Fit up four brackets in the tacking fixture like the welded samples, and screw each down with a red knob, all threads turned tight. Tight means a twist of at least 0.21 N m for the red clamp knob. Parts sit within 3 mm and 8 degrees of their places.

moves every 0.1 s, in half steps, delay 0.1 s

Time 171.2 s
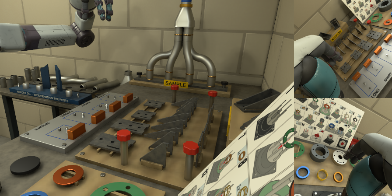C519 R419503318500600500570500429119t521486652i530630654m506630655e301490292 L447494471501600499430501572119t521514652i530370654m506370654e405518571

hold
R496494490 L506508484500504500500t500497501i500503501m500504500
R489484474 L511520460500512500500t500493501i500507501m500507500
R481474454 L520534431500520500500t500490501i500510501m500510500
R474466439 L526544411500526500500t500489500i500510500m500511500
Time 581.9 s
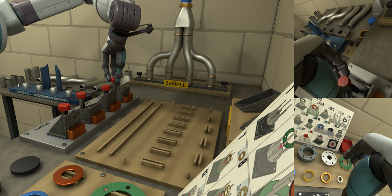C519 R412494305500600500570499429119t521486652i530630654m506630655e304490269 L468551453499600499558499419023t523464653i535422655m509421655e436464523

L500490500502426500500t500500499i500499500m500499500
L500496500502402500500t500503500i500496500m500496500
L500502502500392500500t499507500i499492500m500492500
L500502502500392500500t499505501i499494500
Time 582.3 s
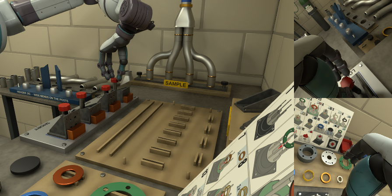C519 R412494304500600500570499429119t521486652i530630654m506630655e304490269 L468549453500600500589500453025t523466653i535419655m509420654e435465526

L501500504500390502500
L499500502500390502500e459514581
L499500502498390500500
L498500500498392499500
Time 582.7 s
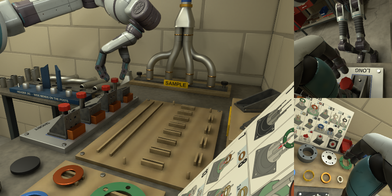C519 R412494305500600500571499429119t521486652i530630654m506630655e304490269 L468549453500600501596500528037t522471654i534414655m509413654e429468539

L499500502498392499500
L499500502498392500500
L498500500498398500500
L498500500498404499500e433520573
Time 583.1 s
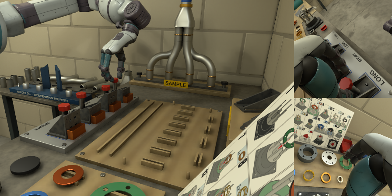C519 R412494305500600500571500429119t521486652i530630654m506630655e304490269 L468549453500600501550499587037t522471654i534414655m509413654e416473558

L498500499500412498500
L498500499500418498500
L498500499500424498500
L498500500500432498500
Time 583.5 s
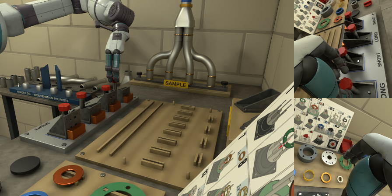C519 R412494305500600500570499429119t521486652i530630654m506630655e304490269 L468549453499600500488500599037t522471654i534414655m509413654e405474570

L498500500500440498500
L498500500500442498500
L500500498501444498500e473370447
L498500499501448498500
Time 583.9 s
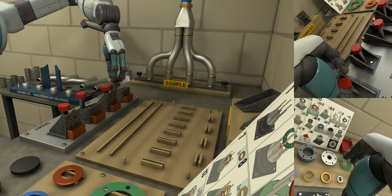C519 R412494305500600500570499429119t521486652i530630654m506630655e304490269 L468549453499600499446501584037t522471654i534414655m509413654e398461569

L498500499502450500500e490426455
L498502500502450500500e504494493
L500502502502446500500e520544516
L502502501501434498500e537566518
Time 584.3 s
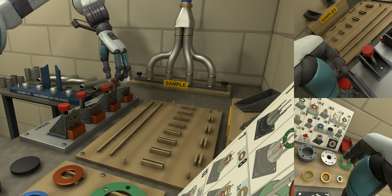C519 R412494304500600500570500429119t521486652i530630654m506630655e304490269 L467549453499600500420500559037t522471654i534414655m509413654e396446560

L502500501501420498500e548546493
L500498500501410498500
L499498496502406500500
L499500494502400500500
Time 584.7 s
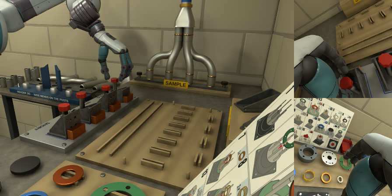C519 R412494305500600499571499429119t521486652i530630654m506630655e304490269 L468549454500600499401500510037t522471654i534414655m509413654e404453559

L499500496502396501500
L500502500504412501500
L500502500504450501500
hold
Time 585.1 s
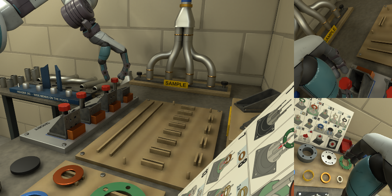C519 R412494304500600500570499429119t521486652i530630654m506630655e304490269 L468549453500600499416499446037t522471654i534414655m509413654e414439536

hold
hold
hold
L500508498t500496500i500502500m500501500e506508501
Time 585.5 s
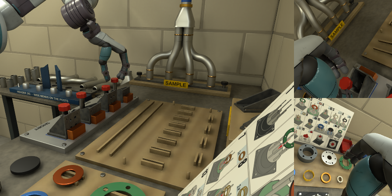C519 R412494305500600500571499429119t521486652i530630654m506630655e304490269 L468549453500600500420500440037t522471654i534414655m509413654e415438532

L500516500500500500500t500492500i500505500m500505500e512520506
L500514502i500506500e512520506
Lt500494500i500506500m500505500
L500500500t500500499i500506500m500505500
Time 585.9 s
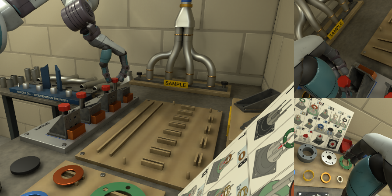C519 R412494304500600500570500429119t521486652i530630654m506630655e304490269 L468551453500600500420500440027t522465654i534418655m509417654e417441533

Lt500500499i500506500m500505500
Li500501500m500505500
Lt500493499i499503499m500501499
Lt501483496i499507497m500505497
L500500498500506500500t502476493i498511496m500508496
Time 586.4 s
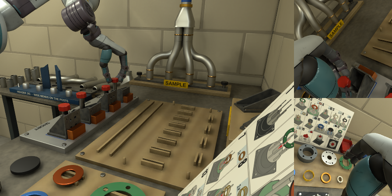C519 R412494305500600500571499429119t521486652i530630654m506630655e304490269 L468551453500600500420500440023t522465653i534422655m509422655e417441533

L500500500500544500500t502482495i499509497m500507497
L500500502498584500500
L500498502498602500500t502481495i499510497m500508497
L500500502498600498500t503477493i498511496m500510496
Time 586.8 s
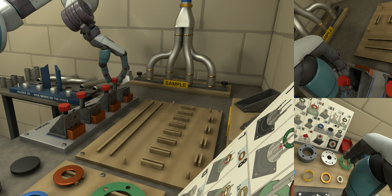C519 R412494304500600500571500429119t521486652i530630654m506630655e304490269 L468551453499600500406500465020t521463653i534423654m509422654e413445543

L502500500498592499500t502476492i498512496
L501500498498582499500m499510496e459594596
L502500500498574500500
L502500500498570500500
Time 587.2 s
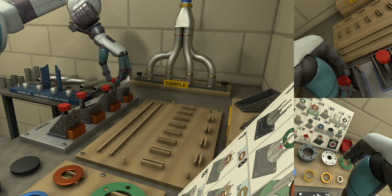C519 R412494305500600500571499429119t521486652i530630654m506630655e304490269 L468551453500600501404500529019t522462653i534423654m509422654e404462565

L501500498498568500500e482556539
L501498498498566500500
L501500498496564501500
L501500498498562500500e507554513
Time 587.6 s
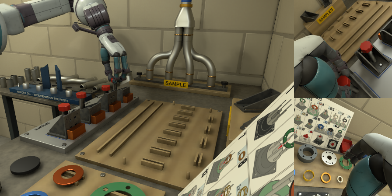C519 R412494305500600500571499429119t521486652i530630654m506630655e304490269 L468551454501600501429500570019t522462653i534423654m508422654e400473573

L501498498499562502500e517556504
L501500498499564502500
L501500498499568502500
L501498496500572502500
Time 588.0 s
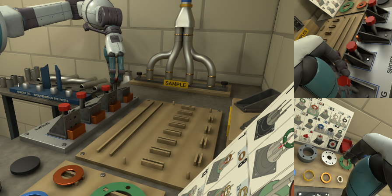C519 R412494305500600499570499429119t521486652i530630654m506630655e304490269 L468551454501600500466501594019t522463653i534423654m508423654e402483575

L501500496500574502500
L501500496499580502500
L499500496499588502500
L499500496500598502500
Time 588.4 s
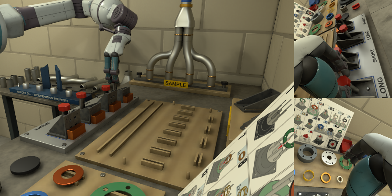C519 R412494305500600499570499429119t521486652i530630654m506630655e304490269 L468551454501600499517500599019t522463653i534423654m508423654e410480568

L499500496500606502500
L499500496502612501500
L499500496502614501500
L499500494502614501500
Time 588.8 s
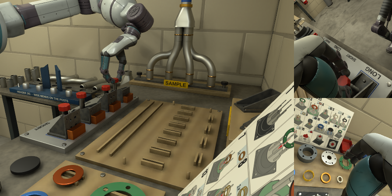C519 R412494305500600499570499429119t521486652i530630654m506630655e304490269 L468551454502600498578500563019t523462653i534423654m508423654e423474552

L499500496502612501500e550470398
L497500497504612501500e540466405
L497500497504614501500
L497500497504614501500
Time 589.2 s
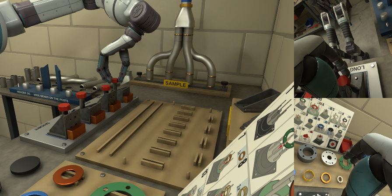C519 R412494305500600499570499429119t521486652i530630654m506630655e304490269 L468551453501600498599499489019t523462653i534423654m508423654e433469533

L498500499502614500500
L498498499502596500500
L498498499504556499500
L498498499504520499500
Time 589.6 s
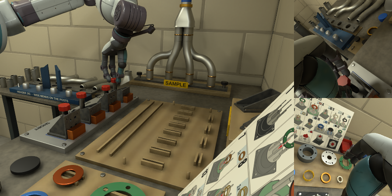C519 R412494304500600500570499429119t521486652i530630654m506630655e304490269 L468551453499600498564499423019t523462653i534423654m508423654e436466524

hold
Lt499481494i498510497m500507497
Lt499484496i498509498m500506498
Lt499486496i498508498m500505498
Lt500494499i499503499m500502499
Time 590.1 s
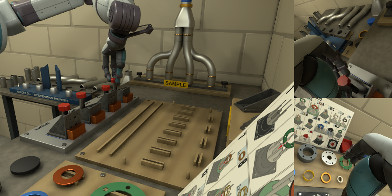C519 R412494305500600500570499429119t521486652i530630654m506630655e304490269 L468551453500600500557500418020t523463653i534423655m508422654e436465523

L498496500t501500500i500500499m500500499
L498490500500488500500t500500499m500499500
L498486500500470500500t500500499i500499500
L500488500500440500500t500500499m500499500
L500494500500412500500t500501500i500498500m500498500
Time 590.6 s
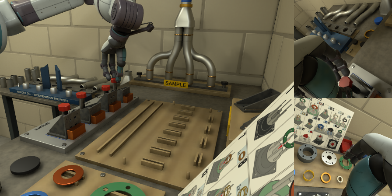C519 R412494304500600500570499429119t521486652i530630654m506630655e304490269 L468550453500600500568500427024t523465653i534421655m508421654e436465524

L500498502500396500500t500505500i500493500m500494500
L500500502500392500500t499506500i500493500m500494500
L500500502499390502500m500495500
L500500500498390500500i499498500e464514576
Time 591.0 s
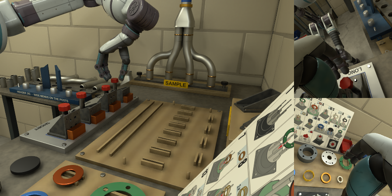C519 R412494305500600500571499429119t521486652i530630654m506630655e304490269 L468549453501600500599499490035t522470653i534414655m508415654e433467530

L500500502498390500500
L500498500498390500500t499500501
L500500502498390500500
L499500502498392500500
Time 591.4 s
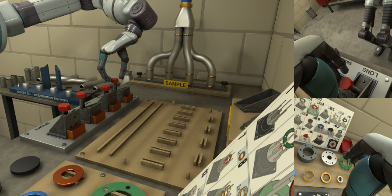C519 R412494304500600500571500429119t521486652i530630654m506630655e304490269 L468549453500600501578499562037t522471653i533413655m508414654e425470547

L499500502498396499500
L498500500498400499500e429528584
L500498498498408499500
L500498498498416499500
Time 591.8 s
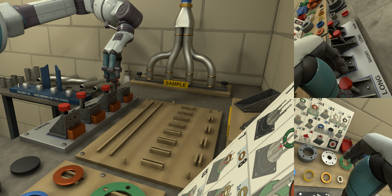C519 R412494305500600500571499429119t521486652i530630654m506630655e304490269 L468549454500600501517499598037t521471654i533413655m508414654e412475564

L500500498498422499500e451494538
L498500499500428498500
L498498499500436498500
L498498499500440498500
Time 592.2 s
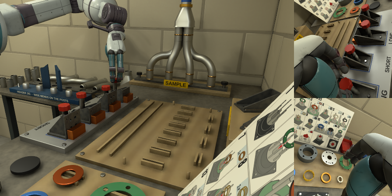C519 R412494305500600500570500429119t521486652i530630654m506630655e304490269 L468549453499600500465500594037t521471654i533413655m508414654e402473572

L500500500501442498500
L500500500501444498500
L498500500501446498500e488432468
L498500500501446498500e503492493
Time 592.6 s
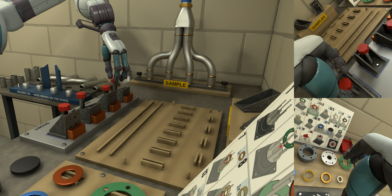C519 R412494305500600500570499429119t521486652i530630654m506630655e304490269 L468549453499600499431500572037t521471654i533413655m508414654e397456566

L500502500500444498500e518538508
L502502501500432500500e534556506
L502500501502420500500e547536483
L500500500504410499500
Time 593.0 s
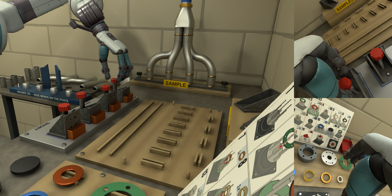C519 R412494305500600499571499429119t521486652i530630654m506630655e304490269 L468549453499600499407500536037t521471654i533413655m508414654e400459566

L499498496503404497500
L499498494504400499500
L499500496502396500500
L500502500504408501500
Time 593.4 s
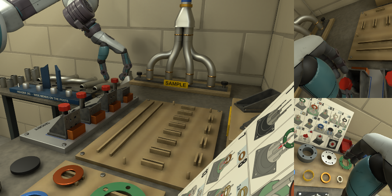C519 R412494304500600500570499429119t521486652i530630654m506630655e304490269 L468549453500600498405499469037t521471654i533413655m508414654e410450551

L500502500504446501500
hold
hold
hold
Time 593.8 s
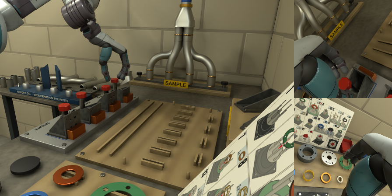C519 R412494304500600500571500429119t521486652i530630654m506630655e304490269 L468549453500600499420500440037t521471654i533413655m508414654e416442535

hold
L500510500t500498500i500501500
L500516500t500494500i500504500m501503501
L500514500t500494500i500505500m501504501
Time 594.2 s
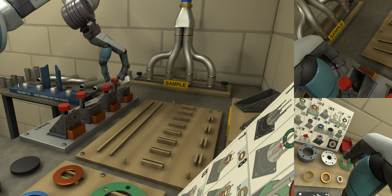C519 R412494304500600500570499429119t521486652i530630654m506630655e304490269 L468550453500600500420500440036t521470654i533414655m508414654e417442534

Lt500494500i500505500m500505500
L500500500t500495500i500505500m500506500
Lt500500499i500505500m500506500
Li500505500m500505500
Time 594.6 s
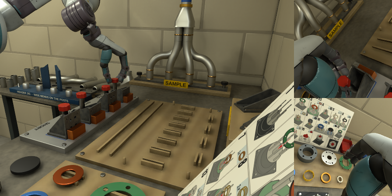C519 R412494305500600500570499429119t521486652i530630654m506630655e304490269 L468551453500600500420500440024t522464654i533420655m509420655e417442534

Lt500497499i500501500m500501499
Lt501487498i500503499m500504498
L498500499500506500500t502478494i499507497m499508496
L500500500500544500500t503473492i498511496m499512495
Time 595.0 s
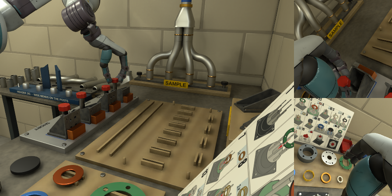C519 R412494305500600500570499429119t521486652i530630654m506630655e304490269 L468551453500600500420500440021t522463653i534422655m509421655e417442534

L502500501500584500500t502475492
L500500502498602499500
L500500502498600498500
L502500500498594500500
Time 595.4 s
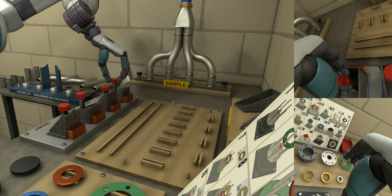C519 R412494305501600500571499429119t521486652i530630654m506630655e304490269 L467551453500600501400500491019t522462653i533422654m509422654e411450550

L504500499498586500500e453576589
L504500499496580501500e460558565
L502500500496572499500
L504500499498566500500
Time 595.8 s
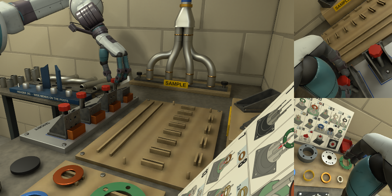C519 R412494305500600500571499429119t521486652i530630654m506630655e304490269 L468551453500600501413500549019t522462653i533422654m509422654e402464568

L503500497498564500500
L503500497498564500500e502550518
L503500497498564500500e513580520
L503500497498564500500e519572510
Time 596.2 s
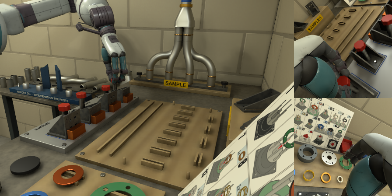C519 R412494305500600500571499429119t521486652i530630654m506630655e304490269 L468551454501600501443500582019t522462653i533423654m509422654e400473573

L503500497499564502500
L503500495499566502500
L503500495499572502500
L501500498499574502500
